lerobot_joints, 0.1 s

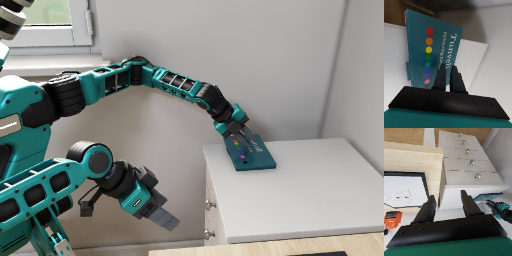R joints 92 6 -87 93 -105 58 -152, 448 173 111, 28 56 -78, -89 45 0, 60. L joints 105 106 -109 106 51 -60 -33, 381 636 50, 47 48 -75, 52 54 67, 14. Torso joints 18. Camera 834 -219 598, -55 69 -47, 78 63 0
{"right_j1.pos": 92.1, "right_j2.pos": 5.7, "right_j3.pos": -87.1, "right_j4.pos": 92.6, "right_j5.pos": -104.9, "right_j6.pos": 57.7, "right_j7.pos": -151.6, "right_grip.pos": 64, "left_j1.pos": 104.9, "left_j2.pos": 105.6, "left_j3.pos": -108.8, "left_j4.pos": 106.1, "left_j5.pos": 50.8, "left_j6.pos": -60.4, "left_j7.pos": -32.6, "left_grip.pos": 15, "t1.pos": 17.8}

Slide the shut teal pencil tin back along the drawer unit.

{"right_j1.pos": 92.1, "right_j2.pos": 5.7, "right_j3.pos": -87.1, "right_j4.pos": 92.6, "right_j5.pos": -104.9, "right_j6.pos": 57.7, "right_j7.pos": -151.6, "right_grip.pos": 64, "left_j1.pos": 105.5, "left_j2.pos": 107.8, "left_j3.pos": -103.5, "left_j4.pos": 110.7, "left_j5.pos": 52.5, "left_j6.pos": -66.6, "left_j7.pos": -34.3, "left_grip.pos": 48, "t1.pos": 17.8}
